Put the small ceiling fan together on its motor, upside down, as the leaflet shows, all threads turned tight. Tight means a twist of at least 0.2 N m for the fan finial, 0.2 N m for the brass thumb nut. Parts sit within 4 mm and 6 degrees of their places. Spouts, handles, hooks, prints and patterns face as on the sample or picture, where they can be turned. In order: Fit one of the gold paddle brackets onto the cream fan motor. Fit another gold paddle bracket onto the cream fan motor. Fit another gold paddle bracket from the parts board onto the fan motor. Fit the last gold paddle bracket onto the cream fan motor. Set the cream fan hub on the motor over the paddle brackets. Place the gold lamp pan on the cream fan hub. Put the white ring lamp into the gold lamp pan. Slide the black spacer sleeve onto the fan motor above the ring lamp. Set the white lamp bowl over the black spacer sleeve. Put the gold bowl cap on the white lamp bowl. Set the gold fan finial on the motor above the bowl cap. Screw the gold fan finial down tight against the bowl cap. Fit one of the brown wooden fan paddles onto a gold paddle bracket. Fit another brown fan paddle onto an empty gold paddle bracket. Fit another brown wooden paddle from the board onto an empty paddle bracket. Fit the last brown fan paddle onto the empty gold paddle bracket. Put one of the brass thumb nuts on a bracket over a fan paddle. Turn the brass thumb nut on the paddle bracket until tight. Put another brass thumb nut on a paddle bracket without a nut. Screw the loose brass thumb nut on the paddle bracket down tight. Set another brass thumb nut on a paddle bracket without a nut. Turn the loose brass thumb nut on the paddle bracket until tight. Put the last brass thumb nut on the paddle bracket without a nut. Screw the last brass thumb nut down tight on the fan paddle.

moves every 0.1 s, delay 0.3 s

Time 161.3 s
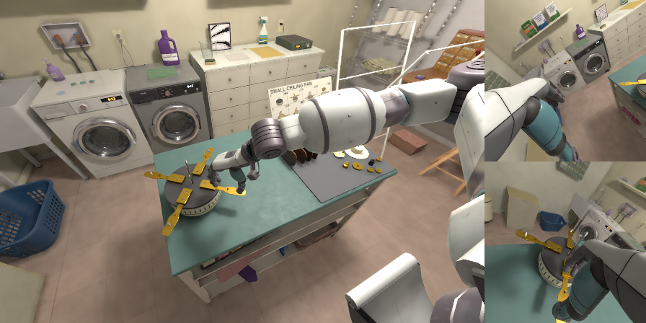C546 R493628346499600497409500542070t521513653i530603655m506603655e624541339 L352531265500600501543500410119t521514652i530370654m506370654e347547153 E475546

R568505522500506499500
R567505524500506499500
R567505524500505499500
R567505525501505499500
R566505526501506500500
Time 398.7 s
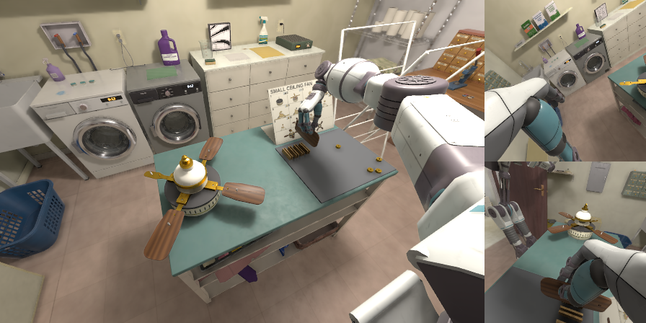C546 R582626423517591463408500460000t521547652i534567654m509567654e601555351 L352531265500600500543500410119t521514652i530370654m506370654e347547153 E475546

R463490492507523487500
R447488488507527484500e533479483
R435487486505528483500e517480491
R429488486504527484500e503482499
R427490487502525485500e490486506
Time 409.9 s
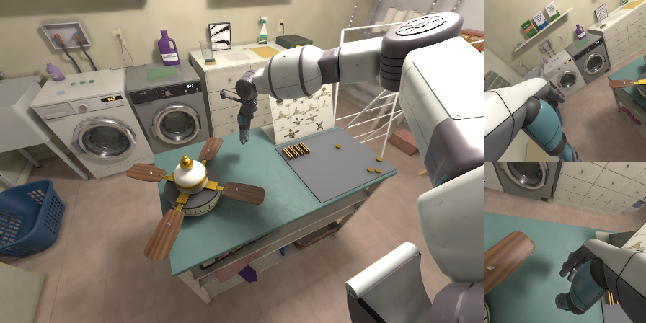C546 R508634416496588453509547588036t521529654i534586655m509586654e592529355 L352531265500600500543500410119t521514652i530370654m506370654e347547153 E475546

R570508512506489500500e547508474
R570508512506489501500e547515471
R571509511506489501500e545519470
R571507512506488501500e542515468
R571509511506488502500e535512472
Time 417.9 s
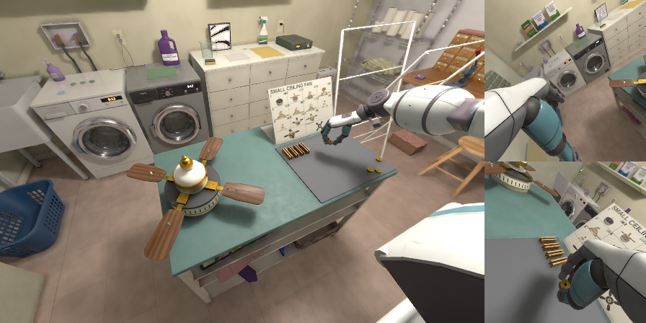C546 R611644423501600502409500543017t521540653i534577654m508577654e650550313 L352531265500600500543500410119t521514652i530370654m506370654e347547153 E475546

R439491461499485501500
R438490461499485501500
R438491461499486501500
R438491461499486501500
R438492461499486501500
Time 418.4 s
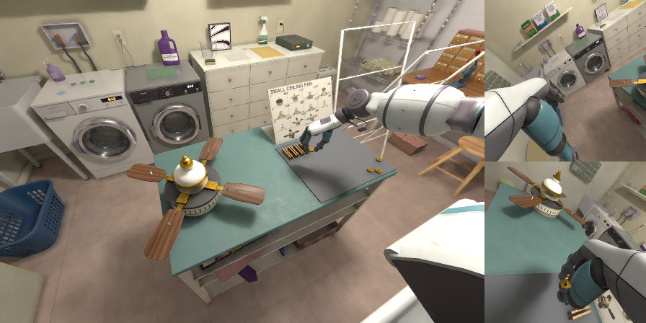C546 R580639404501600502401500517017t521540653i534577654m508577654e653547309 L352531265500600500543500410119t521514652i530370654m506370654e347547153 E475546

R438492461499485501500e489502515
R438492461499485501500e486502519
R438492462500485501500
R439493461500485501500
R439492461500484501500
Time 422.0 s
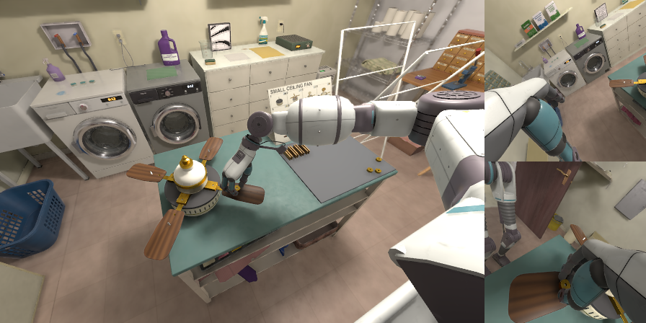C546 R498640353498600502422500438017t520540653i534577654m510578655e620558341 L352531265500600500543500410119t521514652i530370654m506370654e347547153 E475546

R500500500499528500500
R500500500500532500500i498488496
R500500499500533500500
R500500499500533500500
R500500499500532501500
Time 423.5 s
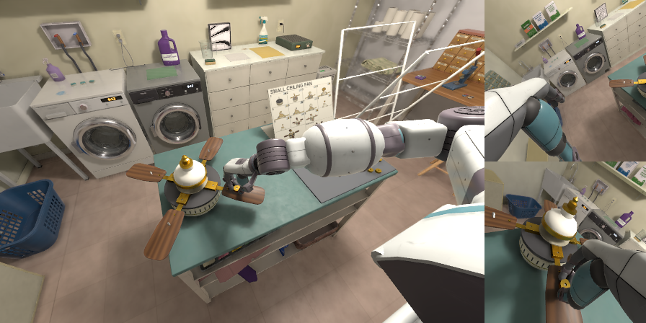C546 R497640352500600500432500574015t521541653i534577654m509577654e630563332 L352531265500600500543500410119t521514652i530370654m506370654e347547153 E475546

R498500500501552498500e441536522
R498500500501544498500
R498500500500532498500
R499500500500524498500e469512509
R499500500500521498500e471488517
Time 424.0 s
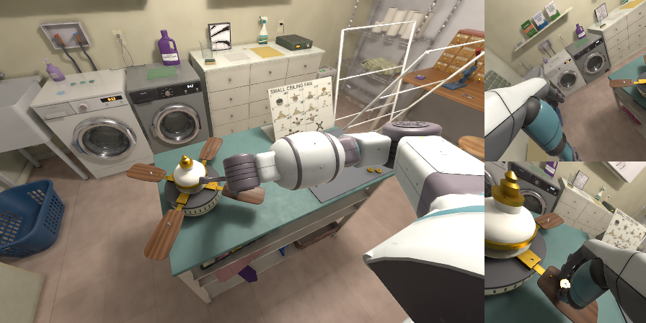C546 R497640351499600500506500600015t522541653i534577654m509576654e610578341 L352531265500600500543500410119t521514652i530370654m506370654e347547153 E475546

R499500501500521498500e470466525
R499500501499523498500e467453528
R499500501499527499500e464454526
R500500502499526499500e469464519
R500500501499520499500e477478512
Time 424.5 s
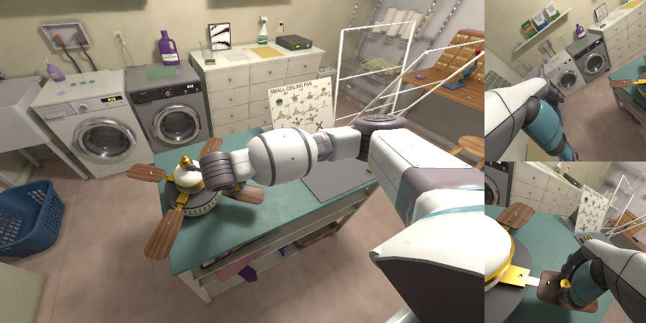C546 R496640352499600501553500585015t522541653i534576654m509576654e594578349 L352531265500600500543500410119t521514652i530370654m506370654e346547153 E475546

R500499501499511499500
R500500501499505499500t501524491
hold
hold
hold
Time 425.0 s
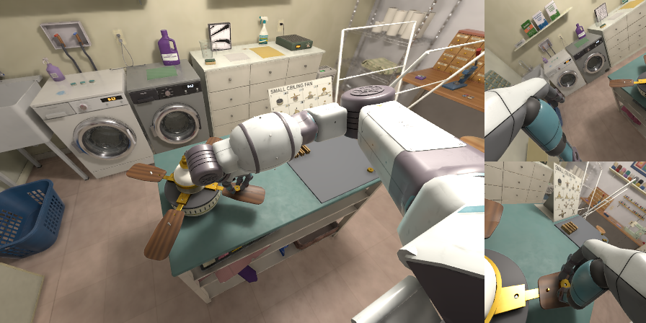C546 R497640352499600501578500563014t522541653i534576654m509576654e582563356 L353531265500600500543500410119t521514652i530370654m506370654e347547153 E475546

R501500500500499499500t501518494i498491497m500492497e498492501
R501500500500498499500t500506498i499497499m500497499e498488502
R501500500499497499500t500499500i500501500m500501500e498486503
R501500500499496500500e499488503
R500500500499493500500i500501500m500502500e502489502
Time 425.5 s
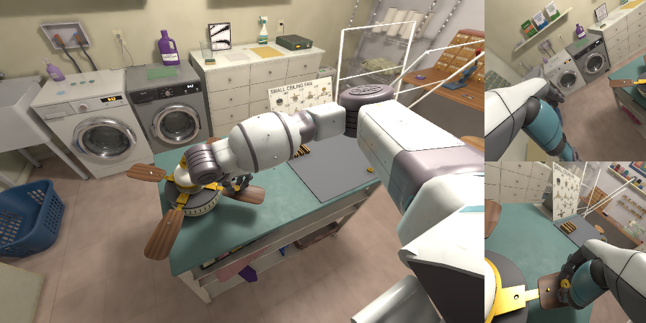C546 R496640352500600501578500562015t522541653i534576654m509576654e581563357 L352531265500600500543500410119t521514652i530370654m506370654e347547153 E475546

R501499500500487500500t499500500i500501500
R501499500500477500500t500498500i500503500m500503500
R501499500500466500500t500494500i500505500m500506500e523483496
R501498499500456500500t500493499
R501498499500449500500t500496500m500503501
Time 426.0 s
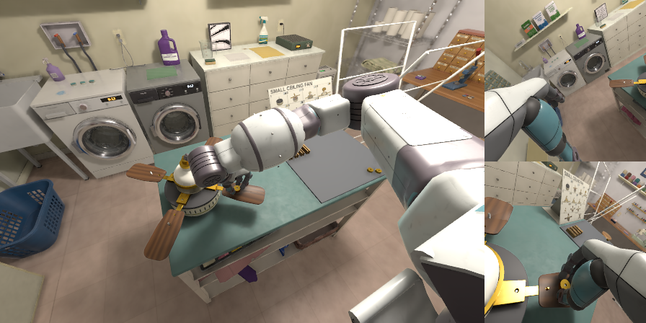C546 R497640352500600500568500573019t522538653i534578654m509578654e582556357 L352531265500600500543500410119t521514652i530370654m506370654e347547152 E475546

R501499499500445501500
R502500500500443501500
R502499500500443501500t500501500e563483468
R502499500499444501500e555480469
R501499501499449502500
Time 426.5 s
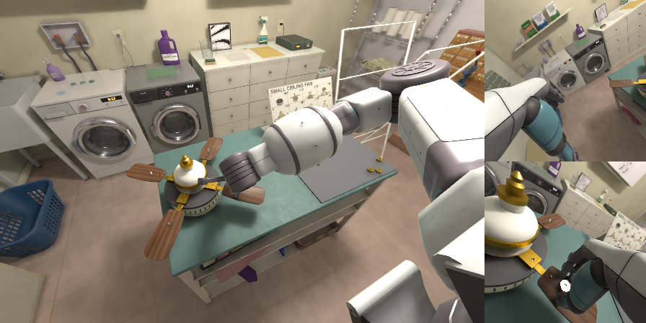C546 R497639351501600500503500600031t522532653i534583654m509584655e600548352 L352531265500600500543500410119t521514652i530370654m506370654e347547153 E475546

R501501501499454502500e528481481
R500500502499459502500
R499499502499467502500
R500500501499475501500e495476502
R500499500499479500500
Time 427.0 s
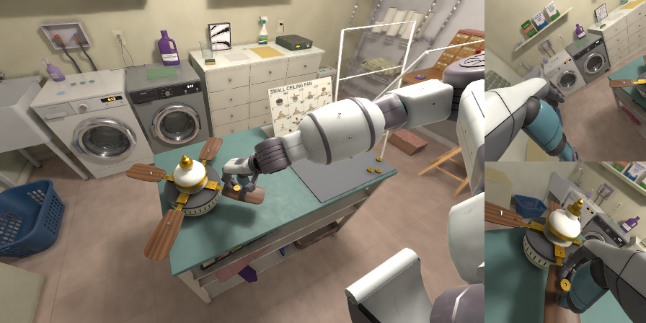C546 R497639351501600502418500557030t522533653i534583654m509583655e623539340 L352531265500600500543500410119t521514652i530370654m506370654e346547153 E475546

R500499501499480500500
R500500500499480500500
R500500502499481500500e474466510
R500500503500483500500e482479507
R499500502500484500500e493499504
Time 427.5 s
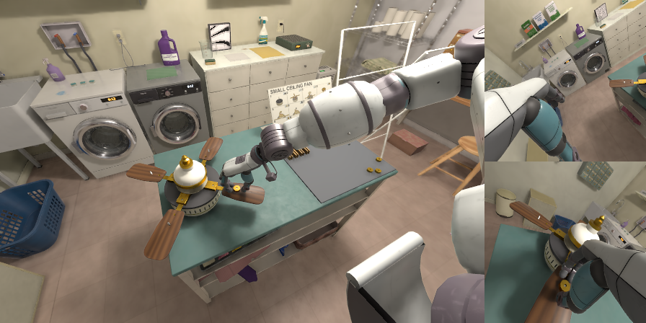C546 R497639352499600501401499517030t522533653i534583654m509583655e620526341 L352531265500600500543500410119t521514652i530370654m506370654e347547153 E475546

R500501500500484499500
R500500499499484500500e510528499
R501500500499484500500
R501500500499484500500
R499500501500483500500
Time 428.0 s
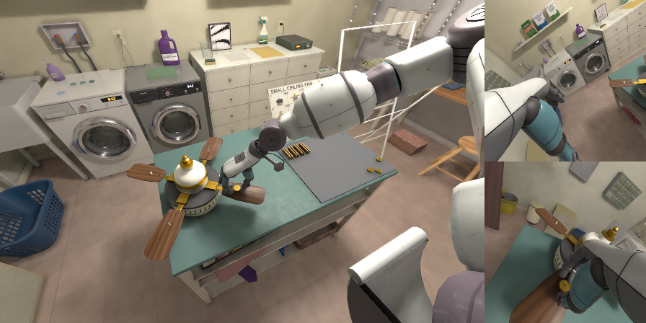C546 R497639352500600501401500487030t522533653i534583654m509583655e614519344 L352531265500600500543500410119t521514652i530370654m506370654e347547153 E475546

R499500500500474500500
R499500500500464500500e482518512
R499500501500457500500
R499501502500450500500e460509521
R499501501500445499500
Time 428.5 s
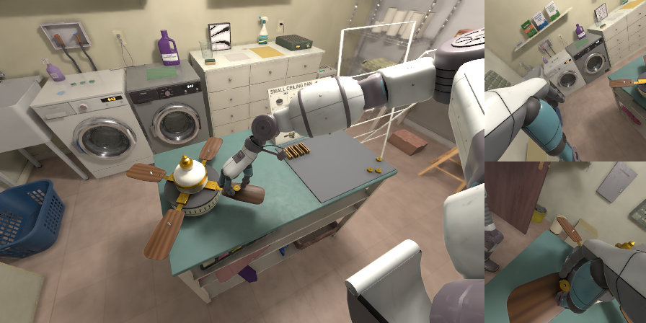C546 R497639352499600501412500452030t522533653i534583654m509583655e615531345 L352531265500600500543500410119t521514652i530370654m506370654e347547153 E475546

R498500501500442499500e442500524
R498501500500442498500
R498500500501443498500e441494518
R499500500501446498500e447492513
R500500500501452498500
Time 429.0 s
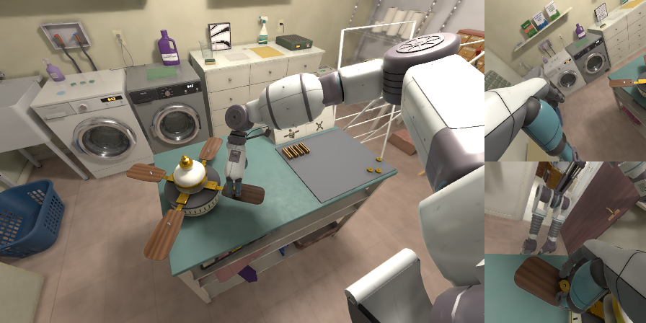C546 R497639352497600500484499401030t522533653i534583654m509583655e596536354 L352531265500600500543500410119t521514652i530370654m506370654e347547152 E475546

R500500500501461498500e466492506
R500501500501473499500
R500499502502484499500
R501500501501493499500
hold
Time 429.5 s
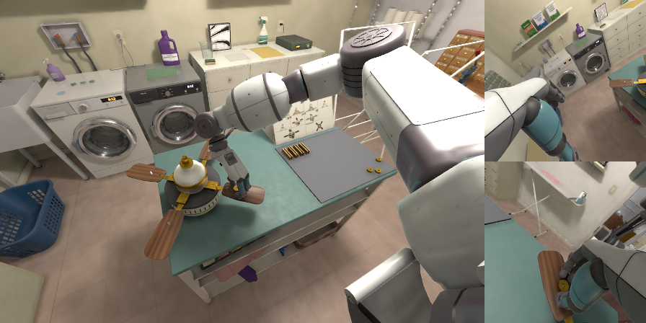C546 R496640352499600498561500421030t522533653i534583654m509583655e574534360 L352531265500600500543500410119t521514652i530370654m506370654e347547153 E475546

hold
hold
R500501500t500501500m500499500
R500501500501501500500t500504500i500496500m500495500
R500501500501502500500t500505500
R500500500500504500500i500496500m500494500
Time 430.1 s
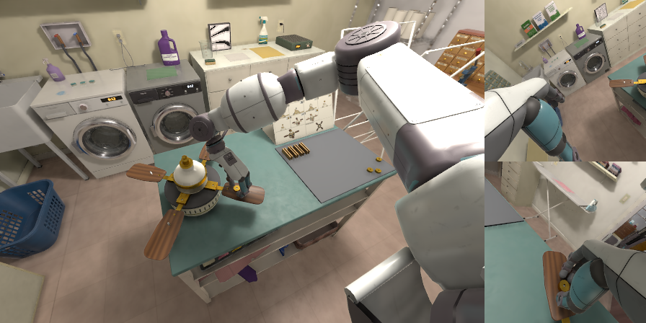C546 R497639352499600499569500427030t522533653i534583654m509583655e570533361 L352531265500600500543500410119t521514652i530370654m506370654e347547153 E475546

R500500500500507500500t500504500i500496500m500494500
R500501500500511500500t500504500i500496500m500494500e506500499
R500500500500520500500t500499500i500496500m500498500
R500500501500530500500t500505499i499499500m500497499
R501501501500540500500t501514496i498494498m500493496e534506494
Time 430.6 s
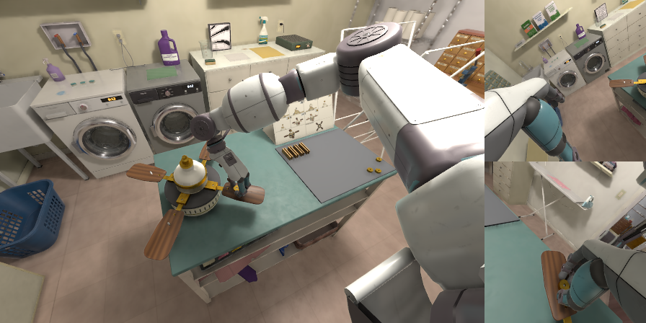C546 R497640352499600500563500422019t522538653i534578654m509576655e571534361 L352531265500600500543500410119t521514652i530370654m506370654e347547153 E475546

R502500501500547501500t503524492i498491496m499489494e541503491
R502500501500551501500t504525491i498489496m499488494
R502499501500553501500t504525491i498488496m499488495e553503483
R502499500500553502500e553500480
R502499500500552502500t503524492
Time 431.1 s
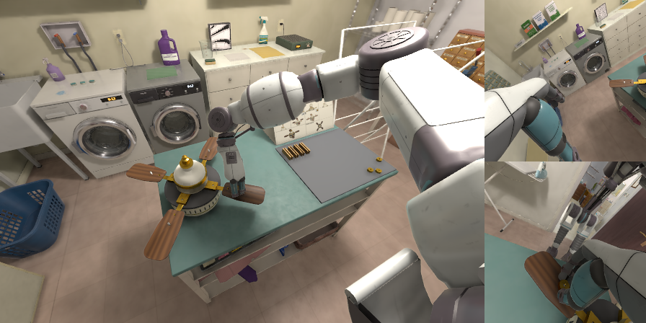C546 R497640352500600501505501400015t521540653i534577654m509574654e584535358 L352531265500600500543500410119t521514652i530370654m506370654e347547152 E475546

R502499499500552502500e549495477
R502499499500551501500
R501499499500543502500e531486482
R501499499501534502500
R501499499501529501500
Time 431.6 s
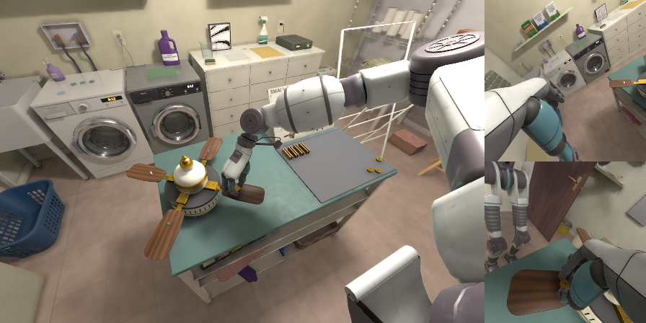C546 R497640353501600501424501435014t522541653i534577654m509574654e608535349 L352531265500600500543500410119t521514652i530370654m506370654e347547152 E475546

R501499499501527500500
R501499499500524500500
R500499499500521500500e502489497
R500499498500519500500e513510493
R500500498501519501500e520527490
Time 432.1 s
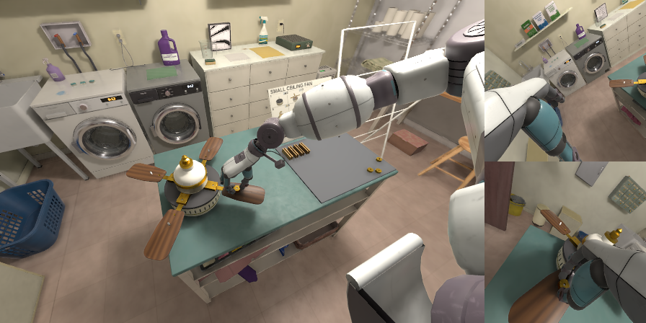C546 R497640352500600501401500487014t522541653i534577654m509574654e617526343 L352531265500600500543500410119t521514652i530370654m506370654e347547153 E475546

R500499499501520501500
R500500498501524500500
R499499499501528500500
R500499499501530500500
R499499499501533500500
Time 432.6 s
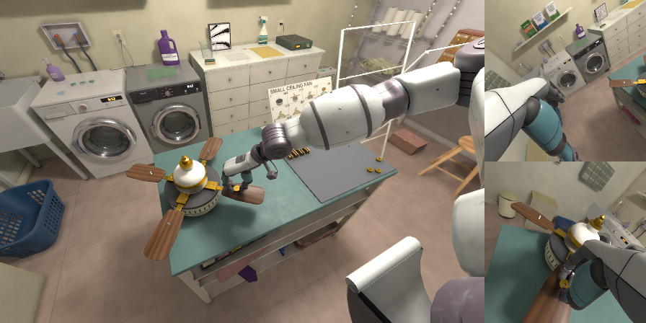C546 R497640352500600500403500522014t522541653i534577654m509574654e622530340 L352531265500600500543500410119t521514652i530370654m506370654e346547152 E475546

R499499499501539500500e490520507
R499499499501544500500
R498499499501548500500e465518522
R498499500501551499500
R498499500502552499500e444519530
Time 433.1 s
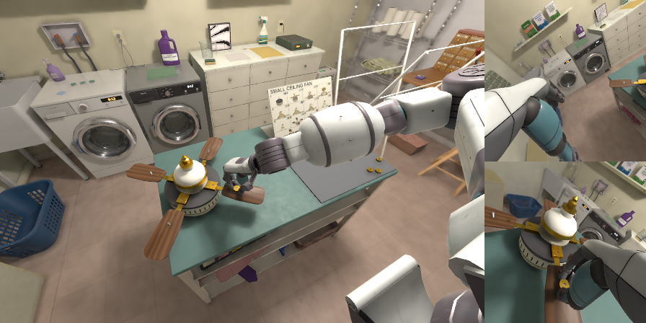C546 R497640352500600499432500573014t522541653i534577654m509574654e624544339 L352531265500600500543500410119t521514652i530370654m506370654e346547153 E475546

R498499500501553499500e439516528
R498499500501552498500t501524492i498487496e438514525
R498499501501550498500
R498499501501544498500e455519513
R498499501500536498500e463507510
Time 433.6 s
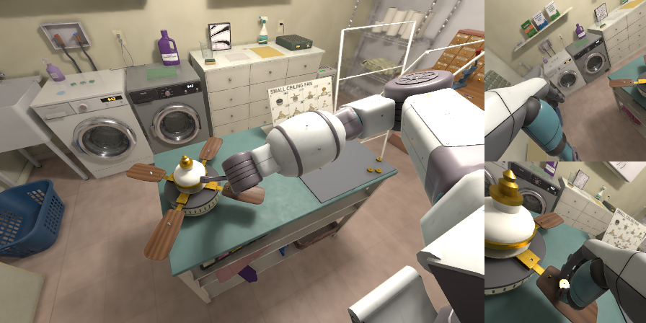C546 R497640352498600499515501599014t522541653i534577654m509573654e604553351 L352531265500600500543500410119t521514652i530370654m506370654e347547153 E475546

R499499501500525498500e472495509
R499499501500515499500
hold
R499499501500502499500
hold
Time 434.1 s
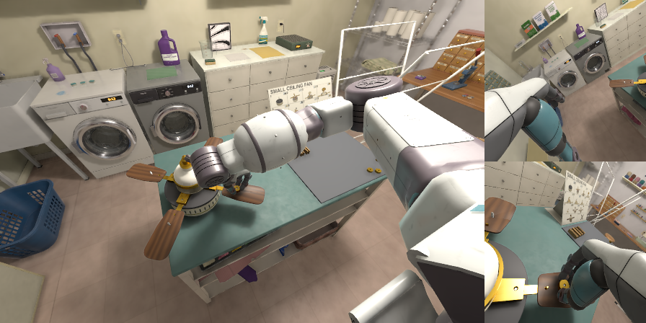C546 R497640352499600500570501571014t521540653i534576654m509573654e584558357 L352531265500600500543500410119t521514652i530370654m506370654e347547153 E475546

hold
R499499501500499500500t502522493i498489497m500490496
Rt501510497i499495498m500496498
R499499501500497500500t500499500i500500499m500499500
R499499501500496500500i500501500m500501500
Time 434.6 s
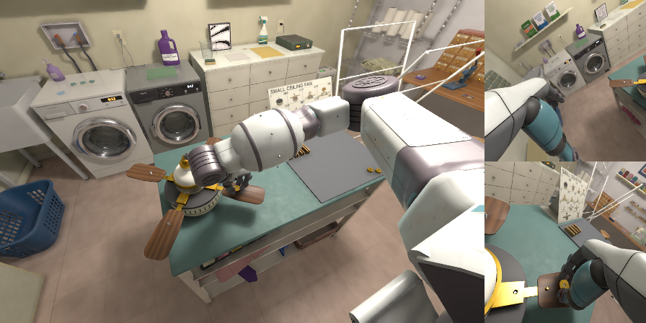C546 R497640352500600500573500569014t521540653i534576654m509573654e582558357 L352531265500600500543500410119t521514652i530370654m506370654e347547153 E475546

R499499500501492500500t500499500
R499499500501487500500i500501500m500501499
R500500500500476500500t500499500i500502500m500502500e515485498
R500500500500465500500t500495500i500506500m500507500
R501499500500454500500t500494500i500505500m500508499e540477489
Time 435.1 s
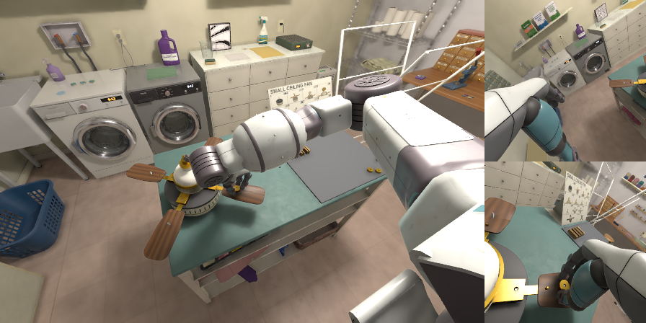C546 R497640352500600500567500575019t521538653i534578655m509575655e583557357 L352531265500600500543500410119t521514652i530370654m506370654e347547153 E475546

R501499499500446501500t500496500i500503500m500507499
R502499500500442501500m500502500e563476475
R503501499500442501500t501500500i500499500
R502499500499444501500e557480470
R501499500499447502500
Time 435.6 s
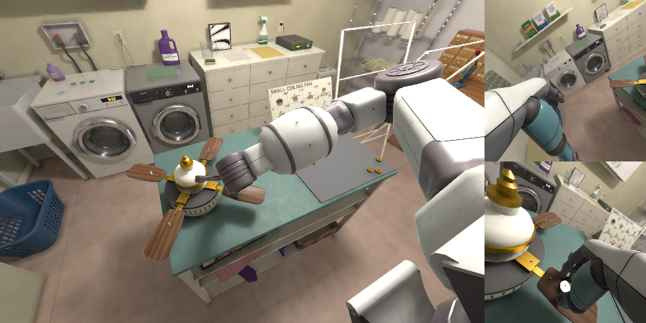C546 R496640352501600500500500600031t521533653i534583654m509584654e598548354 L352531265500600500543500410119t521514652i530370654m506370654e347547153 E475546

R500499501499452502500e533480479
R501500501499458502500
R500499501499462501500e503470496
R500500502499468501500
R499498503499476501500
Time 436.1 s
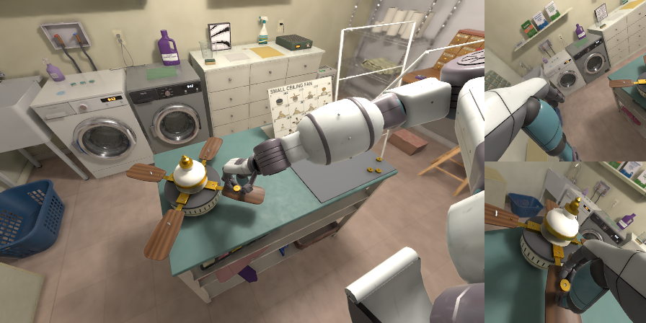C546 R497639351501600502420500560030t522533653i534582654m509583655e621538341 L352531265500600500543500410119t521514652i530370654m506370654e346547153 E475546

R500501501498482500500
R500500501499485500500
R501500501499485500500e481474507
R501500501499485500500e487485505
R500500501500485499500e492498504
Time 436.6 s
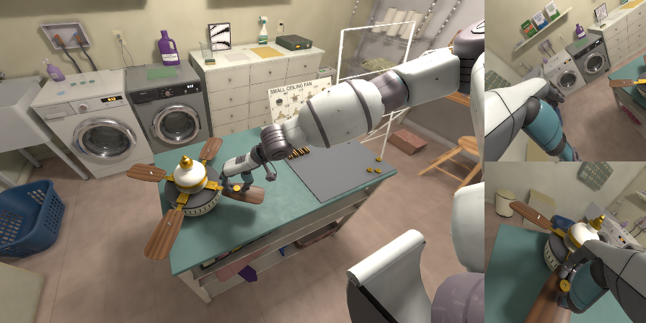C546 R497640352499600501402499517030t522533653i534582654m509583655e618524342 L352531265500600500543500410119t521514652i530370654m506370654e347547153 E475546

R499499501500483500500e502513501
R499500499500480500500e511531499
R500501499499477500500e512541499
R501501500499475500500
R500499502500475500500
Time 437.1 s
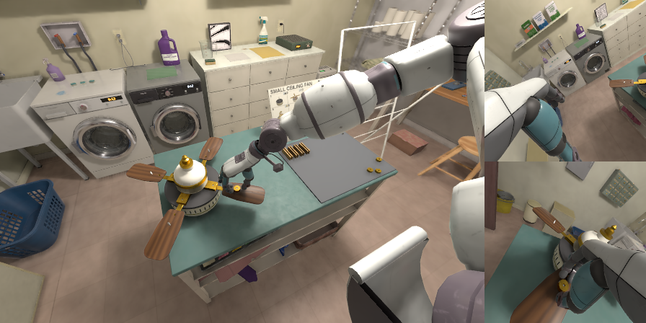C546 R497640352499600501401499490030t522533653i534582654m509583655e614519344 L352531265500600500543500410119t521514652i530370654m506370654e347547153 E475546

R499500501500470500500
R499500500500461500500e475514515
R499500501500454500500
R499500501500448500500e454506523
R499501501500444499500
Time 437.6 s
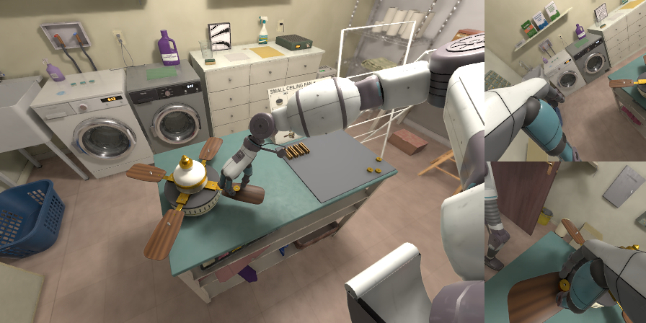C546 R497640352499600501413500451030t522533653i534582654m509583655e615534345 L352531265500600500543500410119t521514652i530370654m506370654e346547153 E475546

R498501501500441498500e440498523
R498500501501441498500e439495520
R498500500501441498500e442492516
R499501499501443498500e448493512
R499500500501449498500
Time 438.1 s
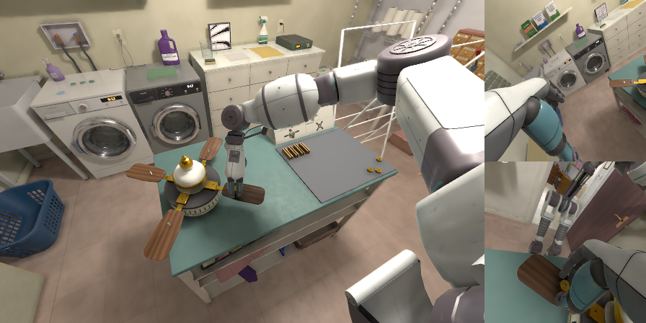C546 R497640352498600500495499400030t522533653i534582654m509583655e594537355 L352531265500600500543500410119t521514652i530370654m506370654e347547152 E475546

R500500501502458498500e466490505
R501501501502470499500
R500500501501481499500
R501500501501491499500
hold
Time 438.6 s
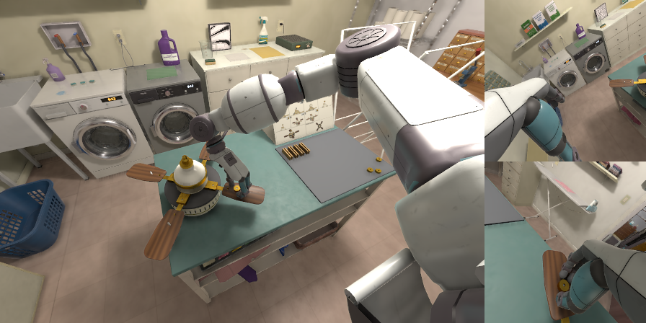C546 R497640352499600499573500432030t522533653i534582654m509583655e571535361 L352531265500600500543500410119t521514652i530370654m506370654e347547153 E475546

hold
R500500500
hold
Rt500504500i500497500m500496500
R500501499500501500500t500505500i500496500m500495500
R500501499500502500500t500505500i500496500m500495500
R500501500500503500500t500505500i500495500m500495500
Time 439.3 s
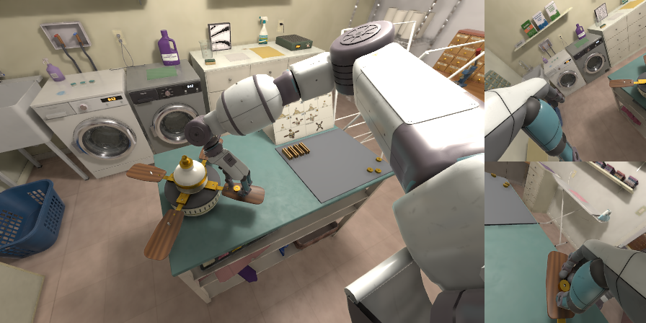C546 R496640352500600500581500441030t522533653i534582654m509583655e568533361 L352531265500600500543500410119t521514652i530370654m506370654e347547153 E475546

R500500500500506500500t500504500i500496500m500495500
R500500500500509500500t500501500i500495500m500495500e504499500
R500500500500518500500i500499500m500499500
R500500501500528500500t501511497i499495499m500496498
R500500501500538500500t502521494i498491497m500492496e528506495
